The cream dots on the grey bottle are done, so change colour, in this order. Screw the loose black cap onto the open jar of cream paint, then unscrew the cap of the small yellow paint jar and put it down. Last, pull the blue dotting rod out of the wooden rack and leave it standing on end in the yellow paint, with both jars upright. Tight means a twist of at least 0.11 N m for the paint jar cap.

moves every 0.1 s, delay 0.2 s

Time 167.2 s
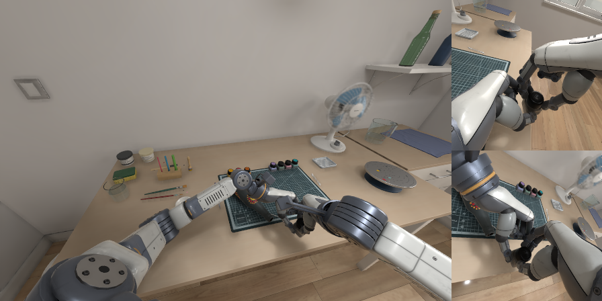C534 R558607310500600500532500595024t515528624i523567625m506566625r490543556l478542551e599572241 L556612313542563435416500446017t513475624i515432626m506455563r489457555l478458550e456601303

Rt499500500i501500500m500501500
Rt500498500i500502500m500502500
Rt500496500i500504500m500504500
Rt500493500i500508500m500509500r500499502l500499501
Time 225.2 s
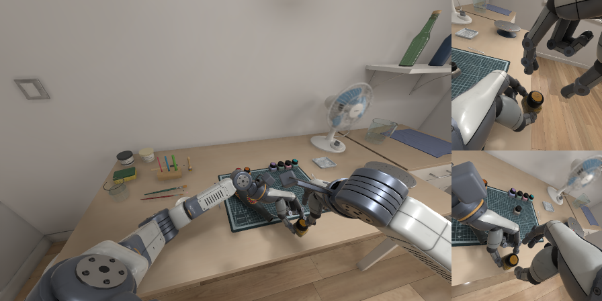C534 R557592310500600500538500593046t515516625i524577626m506577626r490540566l479539559e597568246 L556612312542563435416500446016t514475624i515432625m507455562r490457556l478458551e456601303

hold
hold
hold
hold
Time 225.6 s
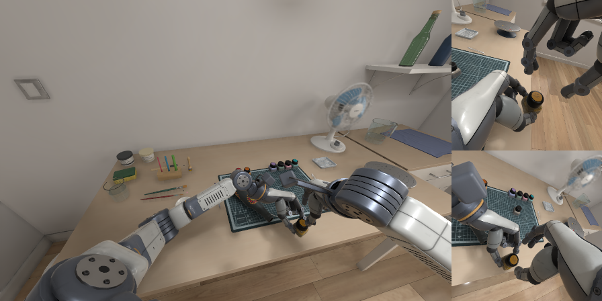C534 R557592310500600500538500593046t515516625i524577626m506577626r490540566l479539559e597568246 L556612312542563435416500446016t514475624i515432625m507455562r490457556l478458551e456601303

hold
hold
hold
R500505500t500502500i500499500m500498500
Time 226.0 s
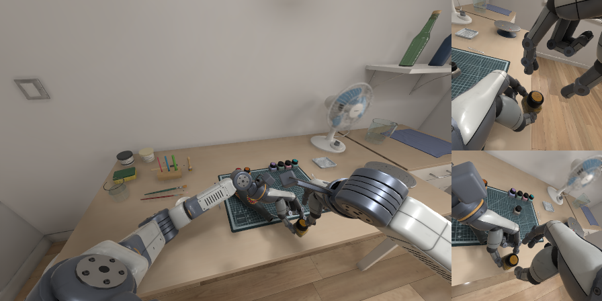C534 R557592310500600500538500593046t515516625i524577626m506577626r490540566l479539559e597568246 L556612312542563435416500446016t514475624i515432625m507455562r490457556l478458551e456601303

R500511499t500508499i500496499m500496499r500500499l500500499 Lt506462484
R501518498t500504499i500498499m500498499r501500500l500499500
R501523498t500499500i500499500r500500501
R500522499t500497500i500502500m500501500r500500501l500500501
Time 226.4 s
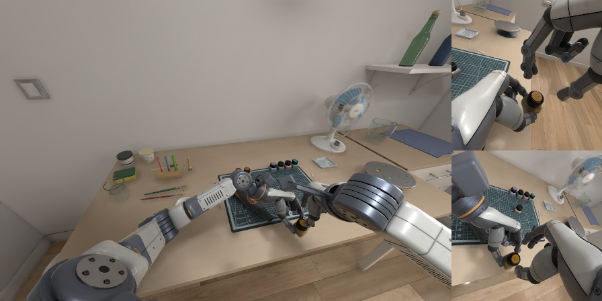C534 R560594308500600500539500592040t515520624i524575625m506575625r490540565l479539559e599567243 L558610311542563434415500447016t515475624i515432625m507455562r490457556l478458551e458599303

R500519499i500501501
R500513499t500499500
R500507500
hold
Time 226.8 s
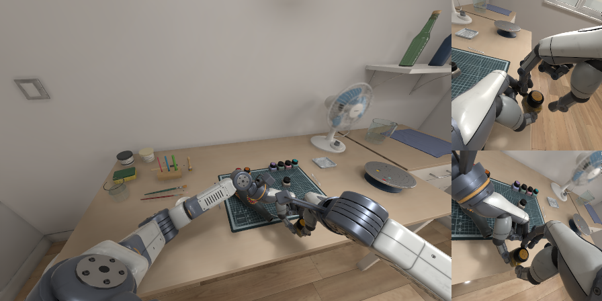C534 R560603308500600500539500592043t515518624i524576625m506575625r490540566l478539560e599572240 L558610311542563434415500447016t515475624i515432625m507455562r490457556l478458551e458599303

R500501500
R500500500
hold
hold
